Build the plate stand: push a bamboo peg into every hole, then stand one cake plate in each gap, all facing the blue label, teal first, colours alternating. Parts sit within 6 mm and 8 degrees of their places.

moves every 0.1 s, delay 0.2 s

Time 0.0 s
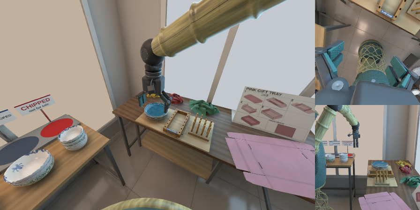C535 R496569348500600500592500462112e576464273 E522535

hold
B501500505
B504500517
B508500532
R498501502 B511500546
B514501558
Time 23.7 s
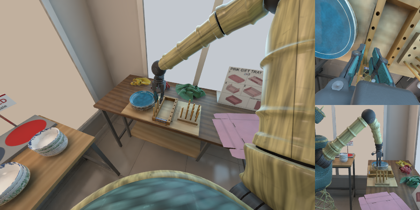C543 R502616393500600500594500465022e577485336 E489543

R534487484e535492480
R544497481e538495478
R547501479e538496477
R545502478e538497477
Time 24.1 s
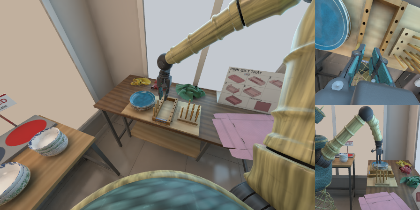C543 R513607388500600501594500465022e587480328 E489543

R545502478e538499475
R547503479e537501474
R543503481e534502475
R526501487e520501484
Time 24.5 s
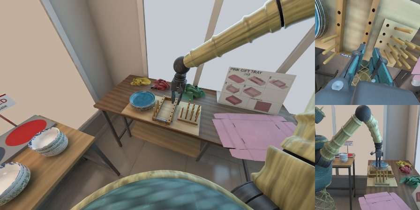C543 R533608379499600501594501465022e605479318 E489543

Re505500495
R499500500
hold
R501502500
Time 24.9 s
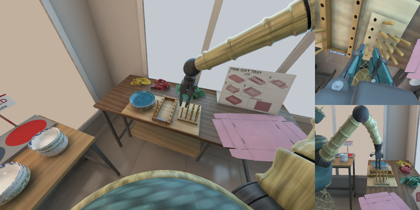C543 R542608374500600500594501465022e615479310 E489543

R501511500
R500521500
R499523500e493506514
R500520500e495506513
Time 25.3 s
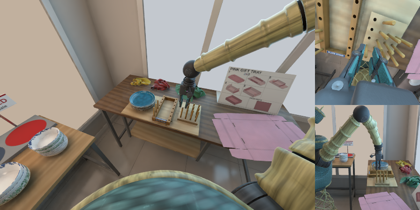C543 R542612374500600500594500465022e614480312 E489543

R500511499e497503507
Re499501502
hold
R500499500500500500478
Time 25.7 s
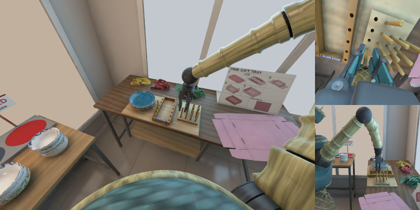C543 R542619374500600500594500465022e611482316 E489543

hold
hold
hold
R499497500
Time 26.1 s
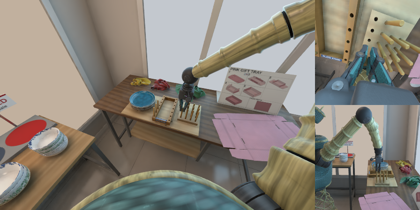C543 R542619374500600500594500465009e611482316 E489543

R499482500
R498467501e507492482
R489465507e500493490
R479474515e488496504
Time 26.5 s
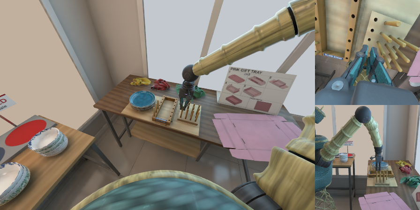C543 R542614374500600500594500465009e612481314 E489543

R468487525e475499518
R462498529e467503528
R460501530e464505530
R460501530e465506528
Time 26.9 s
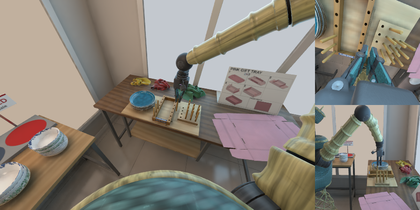C543 R532604383501600500594499465009e607478315 E489543

R460501529e466508526
R461503528e467509525
R468507524e472510522
R475509519e477510518
